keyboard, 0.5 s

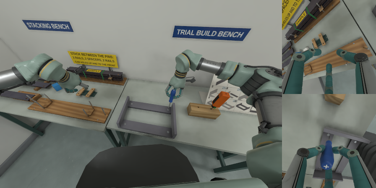R 211 446 427, -2 100 -4, -43 -4 -90, 22, tips 0 -20 147, 11 10 144, -19 10 145. L -367 373 432, -11 84 54, 96 23 -15, 48, tips 0 31 146, 28 -16 147, -28 -16 146. Base. Camera 621, 0 71 70, 100 0 0

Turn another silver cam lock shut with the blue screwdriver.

R> a16 r3 s74 q47 x15 index 2 -2 1 L> x1
